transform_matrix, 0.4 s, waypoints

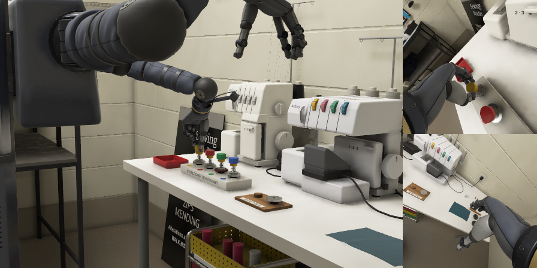R 380 -362 1138, 0 0 -100, 100 0 0, 96, tips 15 -12 123, 21 106 124, 4 106 125, -13 107 122, -28 104 102. L 555 318 833, 0 0 -100, -12 -99 0, 21, tips 13 -29 124, 24 -64 125, 6 -66 125, -10 -43 56, -22 -41 51. Base. Camera -169 -1252 1134, 42 90 -15, 91 -42 1
right matrix: 0.001 1.000 -0.001 0.380 1.000 -0.001 -0.001 -0.362 -0.001 -0.001 -1.000 1.138; gripper: 0.096; thumb: 0.015 -0.012 0.123; index: 0.021 0.106 0.124; middle: 0.004 0.106 0.125; ring: -0.013 0.107 0.122; little: -0.028 0.104 0.102
left matrix: 0.993 -0.121 0.002 0.555 -0.121 -0.993 0.003 0.318 0.001 -0.004 -1.000 0.833; gripper: 0.021; thumb: 0.013 -0.029 0.124; index: 0.024 -0.064 0.125; middle: 0.006 -0.066 0.125; ring: -0.010 -0.043 0.056; little: -0.022 -0.041 0.051
base: 0.000 0.000 0.000

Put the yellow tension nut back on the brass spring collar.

left matrix: 0.891 -0.454 -0.002 0.556 -0.454 -0.891 -0.003 0.318 0.000 0.003 -1.000 0.833; gripper: 0.006; thumb: 0.017 -0.048 0.118; index: 0.022 -0.053 0.122; middle: 0.006 -0.056 0.121; little: -0.021 -0.041 0.052
